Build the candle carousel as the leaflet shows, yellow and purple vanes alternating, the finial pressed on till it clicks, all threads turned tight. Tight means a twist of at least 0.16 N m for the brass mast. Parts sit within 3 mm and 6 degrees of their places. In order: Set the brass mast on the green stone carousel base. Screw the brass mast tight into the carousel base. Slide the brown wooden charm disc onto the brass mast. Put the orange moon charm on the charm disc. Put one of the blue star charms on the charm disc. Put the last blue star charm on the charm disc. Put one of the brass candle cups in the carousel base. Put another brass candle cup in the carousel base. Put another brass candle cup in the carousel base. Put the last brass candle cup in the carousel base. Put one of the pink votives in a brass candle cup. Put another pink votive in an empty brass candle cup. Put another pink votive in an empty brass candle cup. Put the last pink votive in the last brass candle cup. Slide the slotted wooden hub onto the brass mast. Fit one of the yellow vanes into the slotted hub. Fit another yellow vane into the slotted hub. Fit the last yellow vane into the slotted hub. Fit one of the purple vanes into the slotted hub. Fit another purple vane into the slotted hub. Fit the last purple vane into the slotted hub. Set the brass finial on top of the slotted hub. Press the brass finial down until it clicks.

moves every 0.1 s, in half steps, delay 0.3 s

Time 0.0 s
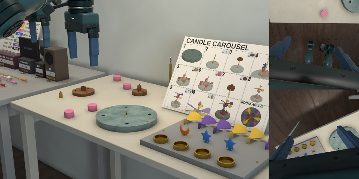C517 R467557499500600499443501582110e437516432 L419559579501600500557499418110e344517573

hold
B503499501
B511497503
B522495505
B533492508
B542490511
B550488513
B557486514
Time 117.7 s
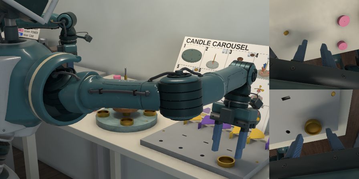C517 R561617478483597480574499432058e525559429 L436597616501600500531500405034e361544625

R500528500
R500522500
R500514500
R500508500
hold
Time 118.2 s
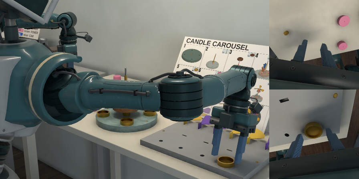C517 R561620478483597480574499432058e526559429 L437597616501600500531500405034e361544625

hold
R500500500500500500460
R500500500500500500460
R500500500500500500460
R500500500500500500460
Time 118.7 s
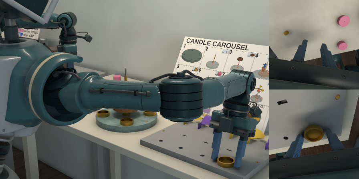C517 R561623478483597480574499432058e526560429 L436597616501600500531500405034e361544625

R500500500500500500490
R500500500500500500490
R500500500500500500490
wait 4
R500476500
R499452503
R495438521500498500500
R489436544500496500500
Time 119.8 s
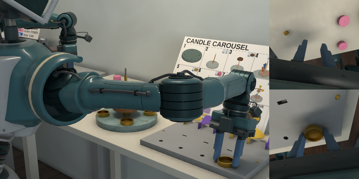C517 R561623478483597480574499432046e526560429 L436597616501600500531500405034e361544625

R480438577498494501500
R469442603498492501500
R461448616500492500500
R454454618502494499500
R450460619501494502500e515458589
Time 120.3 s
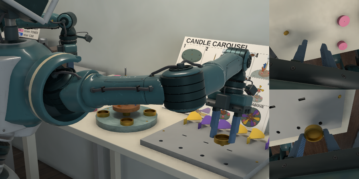C517 R559608487484597480575499434046e528555435 L436597616501600500531500405034e361544625

R447464618501494502500e509458595
R442466617500494500500e501462598
R438472615500494500500e496470597
R435476614501494502500e490476603
R432478614501494502500e483480603
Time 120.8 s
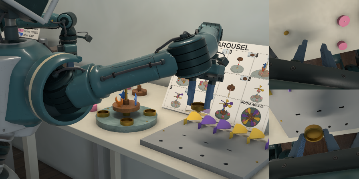C517 R546595519485596479579499439046e533543459 L437597616501600500531500405034e361544625

R428484612502494499500e476484603
R424490609502494499500e469488603
R421496607500492500500
R417502605501492502500
R414512602501494502500
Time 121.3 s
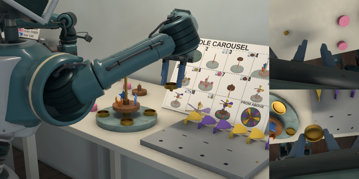C517 R528589550486596478583499444046e529537487 L436597616500600500531500405034e361544625

R415522596502494499500
R415542589502494499500
R421562580500494500500
R440586558500494500500
R463600535502494499500
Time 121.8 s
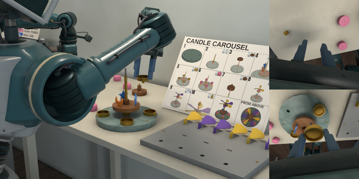C517 R505591578487596477586499449046e516538515 L437597616500600500531500405034e361544625

R484588516
R498564504
R502534499
hold
hold
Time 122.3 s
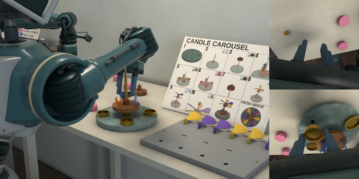C517 R491613591489596476589499454046e506551530 L437597616501600500531500405034e361544625

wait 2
R500500500
R501504502
R502508503
R501512502
R500512500
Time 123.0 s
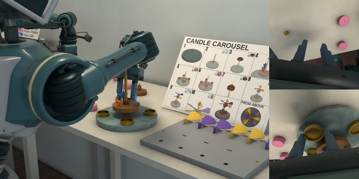C517 R491617591489597477589499454046e507553530 L436597616501600500531500405034e361544625

R500510500
R500510500
R500512500e498500501
R500512500e498500501
R500508500e499504503
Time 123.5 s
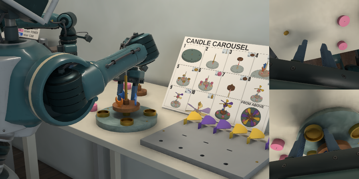C517 R491620591489597477589499454046e507554531 L436597616501600500531500405034e361544625

Re500502500
hold
hold
R500500500
hold
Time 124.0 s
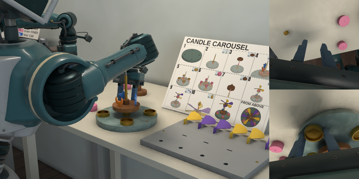C517 R491622591489597477589499454046e507555531 L436597616501600500531500405034e361544625

hold
hold
R500500500500500500510
R500500500500500500508
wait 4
R500480500 L505490497500488500500
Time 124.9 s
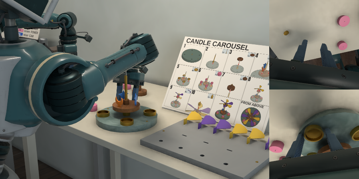C517 R491622591489597477589499454054e507555531 L436597616501600500531500405034e361544625

R503458498502502499500 L515478490500472500500
R518436483503506498500 L532472476500454500500
R535426466505512497500 L547476463500440500520
R557428449507516496500 L561488454500432500500e565456492
R572442434507518496500 L564506449502428499500e573456489
R582458425507518496500 L563534450502426499500e575470490
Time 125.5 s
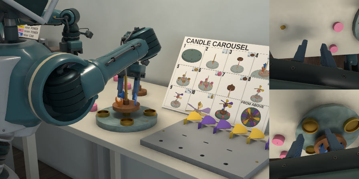C517 R494612589489597479587499451054e508550528 L441593612500600500554499416034e365541625

R587472422507518496500 L557562456499430498500e573488494
R589480420507518496500 L540588470499444498500e559506501
R590484419507518496500 L523598484500462500500e548520506
R589490418505518494500 L508584494500480500500e530526509
R591494417505516494500 L502560499e516522509
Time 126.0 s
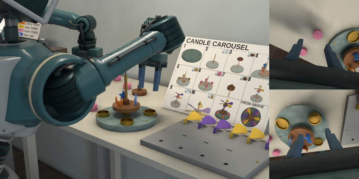C517 R515599570491599488578499437054e523539505 L457601600500600500594500466054e385532623

R589496418505516494500 L499530498501500497500
R589498418504518492500
R587502422504520492500 L500500500
R580504426504518492500e503508433
R561504444504516492500
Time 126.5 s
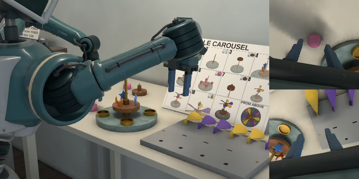C517 R539597548494600495566500425054e532539479 L459617598500600500598500478054e393537624

R540502463503514493500
R519502482501508497500
R508500494
hold
hold
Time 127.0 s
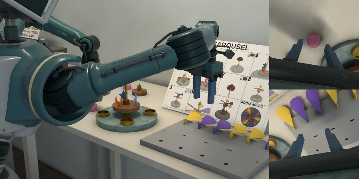C517 R556598533500600499554500416054e533541463 L459617598501600500598499478054e393537624

L500516500
L500532500
L499534498
L499526498
L499518498
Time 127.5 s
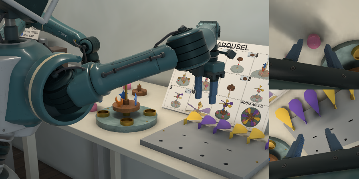C517 R556598533500600499554499416054e533541462 L459619598501600500598499478054e393537624

L498510501
hold
L500500500
L500500500500500500460
L500500500500500500460
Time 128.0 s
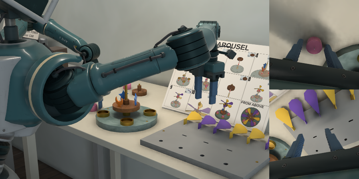C517 R556598533500600499554499416054e533541462 L459625598501600500598499478054e395540625

L500500500500500500460
L500500500500500500460
L500500500500500500463
hold
hold
hold
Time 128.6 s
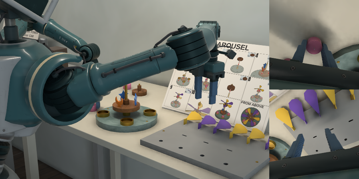C517 R556598533500600499554499416054e533541462 L459625598501600500598499478036e395540625

L505486504500492500500
L516472509500484500500
L543460521500468500500e523480487
L575456532500452500500e547480480
L598452530500444500500e569484473
L608452521500440500500e583488465
L612454501502434499500
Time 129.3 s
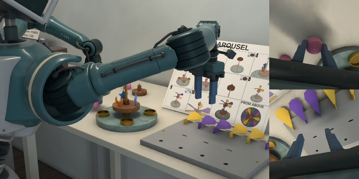C517 R556598533500600499554499416054e533541462 L463620601501600500600499491036e396538624

L613458481502430499500
L605464455502430499500
L596472432501428497500
L582486411501430497500e576494424
L564500398502432499500e566496423
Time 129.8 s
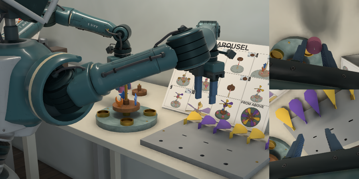C517 R556598533500600499554499416054e533541462 L492607604500600500588500548036e419535613

L544522398502438499500e553500432
L527542409499446498500e542508447
L513550441499462498500
L504546471500476500500
L502528492500488500500
